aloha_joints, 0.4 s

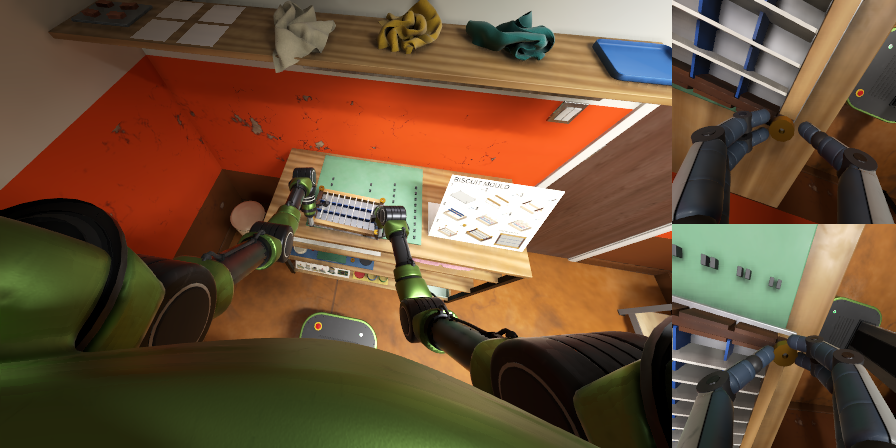R joints -14 10 75 5 -50 171, 555 -96 882, -9 -3 -100, -93 -36 9, 16, tips 0 -18 144, 12 12 145, -12 17 147. L joints 1 29 47 10 -109 15, 571 210 883, 9 1 -100, -96 -27 -9, 31, tips 0 25 146, 12 -24 147, -12 -24 147. Torso joints 803. Base. Camera 98 11 1789, 45 8 -89, 18 -98 0
[0.011, 0.501, 0.822, 0.171, -1.907, 0.269, 0.25, 0.000, 0.025, 0.146, 0.012, -0.024, 0.147, -0.012, -0.024, 0.147, -0.246, 0.171, 1.306, 0.093, -0.871, 2.985, 0.12, 0.000, -0.018, 0.144, 0.012, 0.012, 0.145, -0.012, 0.017, 0.147, 0.803, 0.000, 0.000, 0.000]

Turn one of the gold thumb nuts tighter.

[0.007, 0.507, 0.811, 0.150, -1.910, 0.233, 0.17, 0.000, 0.020, 0.146, 0.012, -0.019, 0.147, -0.012, -0.018, 0.147, -0.247, 0.166, 1.318, 0.112, -0.872, 2.949, 0.00, 0.000, -0.007, 0.140, 0.012, 0.006, 0.143, -0.012, 0.006, 0.142, 0.803, 0.000, 0.000, 0.000]
